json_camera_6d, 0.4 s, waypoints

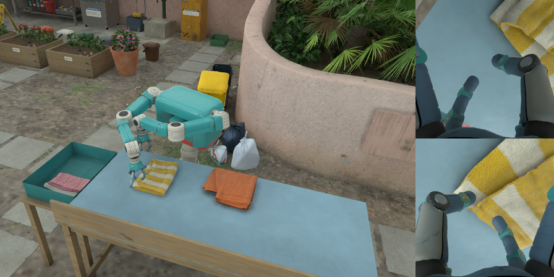R -409 233 1887, 6 85 52, 96 9 -26, 32, tips 0 -23 123, 96 0 109, 0 23 123, -96 0 109. L -409 71 2070, 3 85 53, 97 12 -23, 27, tips 0 20 123, 93 0 111, 0 -20 123, -90 0 114. Base. Camera 2095, 5 -84 -54
{"right": {"position": [-0.409, 0.233, 1.887], "rotation": [0.267, -0.511, 0.817, 0.962, 0.090, -0.258], "gripper": 0.032, "thumb": [0.000, -0.023, 0.123], "index": [0.096, 0.000, 0.109], "middle": [0.000, 0.023, 0.123], "ring": [-0.096, 0.000, 0.109]}, "left": {"position": [-0.409, 0.071, 2.070], "rotation": [0.259, -0.517, 0.816, 0.965, 0.117, -0.233], "gripper": 0.027, "thumb": [0.000, 0.020, 0.123], "index": [0.093, 0.000, 0.111], "middle": [0.000, -0.020, 0.123], "ring": [-0.090, 0.000, 0.114]}, "base": [0.000, 0.000, 0.000]}

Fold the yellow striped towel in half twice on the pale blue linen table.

{"right": {"position": [-0.408, 0.256, 1.898], "rotation": [0.271, -0.512, 0.815, 0.962, 0.119, -0.245], "gripper": 0.033, "thumb": [0.000, -0.023, 0.123], "index": [0.096, 0.000, 0.109], "middle": [0.000, 0.023, 0.123], "ring": [-0.096, 0.000, 0.109]}, "left": {"position": [-0.409, 0.071, 2.070], "rotation": [0.259, -0.517, 0.816, 0.965, 0.117, -0.233], "gripper": 0.027, "thumb": [0.000, 0.021, 0.123], "index": [0.097, 0.000, 0.108], "middle": [0.000, -0.020, 0.123], "ring": [-0.094, 0.000, 0.110]}, "base": [0.000, 0.000, 0.000]}
